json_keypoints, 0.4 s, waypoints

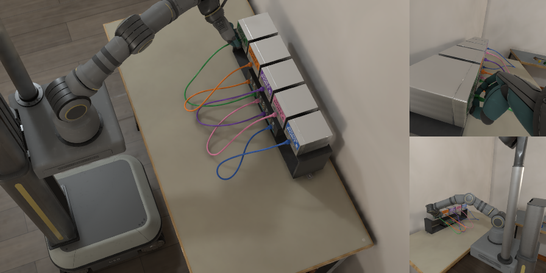R 635 99 949, 56 -10 -82, -17 -98 0, 2, tips 12 28 91, 16 48 93, 5 37 53. Base. Camera 129 -837 2351, 18 41 -89, 94 -35 2
{"arm": {"points": [567.4, 111.6, 1047.8, 636.9, 110.2, 949.4, 633.1, 88.7, 949.4], "thumb": [12.0, 28.4, 90.6], "index": [15.6, 48.4, 92.7], "middle": [5.2, 37.3, 53.1]}, "base": [0.0, 0.0, 0.000]}

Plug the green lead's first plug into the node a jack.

{"arm": {"points": [568.6, 108.3, 1050.4, 638.2, 107.7, 951.9, 633.9, 84.0, 951.9], "thumb": [12.0, 27.1, 90.7], "index": [15.4, 49.4, 92.8], "middle": [5.3, 37.4, 53.0]}, "base": [-0.2, 0.0, 0.000]}
